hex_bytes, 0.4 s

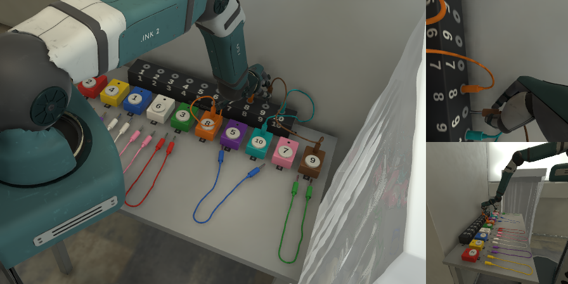R 236 809 928, 67 73 16, -1 -21 98, 3, tips 18 34 124, 16 60 125, 7 45 63. Base. Camera 1653, 7 75 66, 100 -9 0

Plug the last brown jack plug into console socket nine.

8517DD85785B83D7BFFFF800800800800800800800800800800800800
